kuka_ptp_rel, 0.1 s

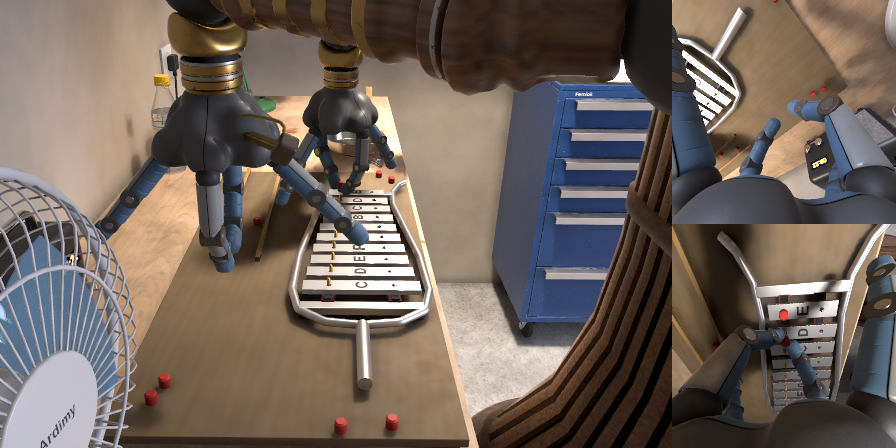R joints 45 57 -103 113 54 -93 -60, 540 -91 80, 0 -1 -100, -66 75 -1, 9, tips 0 -13 179, 131 0 169, 1 16 179, -132 0 169. L joints 61 68 -91 102 68 -93 -50, 663 345 179, 0 -1 -100, 0 100 -1, 23, tips 0 21 179, 146 0 157, 0 -21 179, -143 0 160. Torso joints 525. Base. Camera 534 932 499, 1 -90 -44, -100 -1 0

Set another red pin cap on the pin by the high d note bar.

R: PTP_REL {A1 0.23, A2 -0.11, A3 -0.15, A4 0.02, A5 -0.29, A6 0.35, A7 -0.14}
R: GRIP(0.0)
L: GRIP(22.8)
